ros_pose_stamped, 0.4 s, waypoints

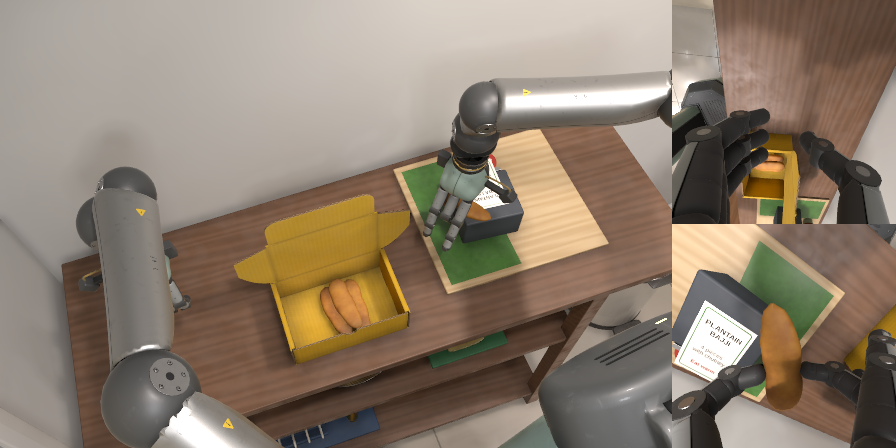R 553 -227 141, 2 0 -100, -37 93 -1, 30, tips 0 -26 129, 23 88 141, 0 22 130, -23 79 145. L 653 313 234, -2 -9 -100, 97 -23 0, 31, tips 0 25 145, 23 -23 146, 0 -23 146, -23 -23 146. Base. Camera 70 283 1226, 46 -23 -86, -54 -84 -6
right_pose: {position: {x: 0.5534, y: -0.2266, z: 0.1410}, orientation: {x: -0.189, y: 0.982, z: -0.003, w: 0.009}}
right_gripper: {position: 0.0304}
right_thumb: {thumb_x: 0.0000, thumb_y: -0.0259, thumb_z: 0.1289}
right_index: {index_x: 0.0230, index_y: 0.0881, index_z: 0.1406}
right_middle: {middle_x: 0.0000, middle_y: 0.0222, middle_z: 0.1304}
right_ring: {ring_x: -0.0230, ring_y: 0.0793, ring_z: 0.1449}
left_pose: {position: {x: 0.6525, y: 0.3127, z: 0.2344}, orientation: {x: 0.784, y: 0.620, z: -0.034, w: 0.028}}
left_gripper: {position: 0.0306}
left_thumb: {thumb_x: 0.0000, thumb_y: 0.0252, thumb_z: 0.1451}
left_index: {index_x: 0.0230, index_y: -0.0231, index_z: 0.1462}
left_middle: {middle_x: 0.0000, middle_y: -0.0231, middle_z: 0.1462}
left_ring: {ring_x: -0.0230, ring_y: -0.0231, ring_z: 0.1462}
base: {forward: 0.0000, left: 0.0000, turn_left: 0.000}

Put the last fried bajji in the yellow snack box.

right_pose: {position: {x: 0.4845, y: -0.1642, z: 0.1326}, orientation: {x: 0.098, y: 0.995, z: 0.002, w: 0.007}}
right_gripper: {position: 0.0158}
right_thumb: {thumb_x: 0.0000, thumb_y: -0.0211, thumb_z: 0.1270}
right_index: {index_x: 0.0230, index_y: 0.0883, index_z: 0.1408}
right_middle: {middle_x: 0.0000, middle_y: 0.0141, middle_z: 0.1272}
right_ring: {ring_x: -0.0230, ring_y: 0.0790, ring_z: 0.1450}
left_pose: {position: {x: 0.6519, y: 0.3121, z: 0.2348}, orientation: {x: 0.784, y: 0.620, z: -0.034, w: 0.028}}
left_thumb: {thumb_x: 0.0000, thumb_y: 0.0250, thumb_z: 0.1453}
left_index: {index_x: 0.0230, index_y: -0.0232, index_z: 0.1459}
left_middle: {middle_x: 0.0000, middle_y: -0.0232, middle_z: 0.1459}
left_ring: {ring_x: -0.0230, ring_y: -0.0232, ring_z: 0.1459}
